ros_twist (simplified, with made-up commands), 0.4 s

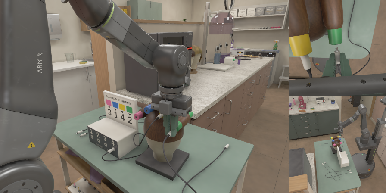R 453 -85 1032, 1 0 -100, 13 -99 0, 10. Base. Camera 37 -359 1327, 70 63 -34, 67 -75 -3

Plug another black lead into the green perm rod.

twist: {linear: {x: 0.033, y: 0.006, z: 0.003}, angular: {x: 0.00, y: 0.00, z: 0.00}}
gripper: {position: 0.000}
cmd_vel: {linear: {x: 0.000, y: 0.000}, angular: {z: 0.000}}
